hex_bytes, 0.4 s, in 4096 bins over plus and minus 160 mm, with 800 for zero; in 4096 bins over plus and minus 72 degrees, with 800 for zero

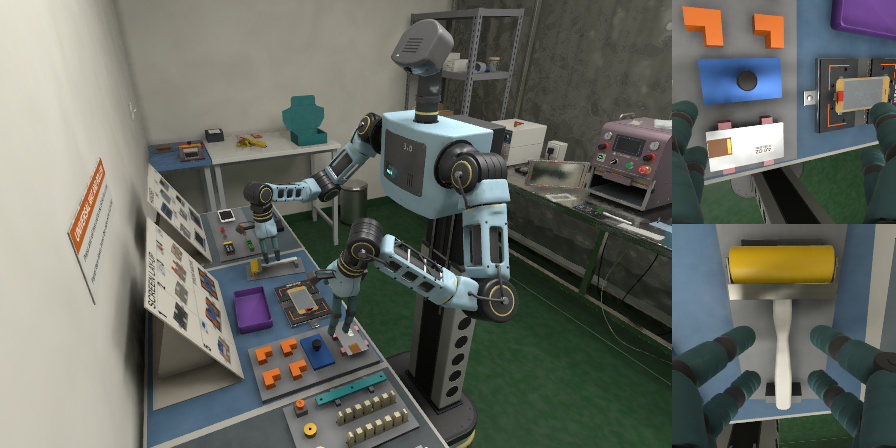R -221 648 1068, 9 100 3, -26 0 97, 36, tips 19 -27 131, 19 25 131, -19 26 131, -19 -26 131. L -21 561 700, -34 91 25, -34 -36 87, 112, tips 19 66 131, 19 -66 131, -19 -66 131, -19 66 131. Base. Camera 708, 0 45 89, 100 1 0

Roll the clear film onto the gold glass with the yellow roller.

81B7FA8E4800800800AA6800800800800800800800800800800800800800800800800800800000800800800800800800800800800800800800800800800
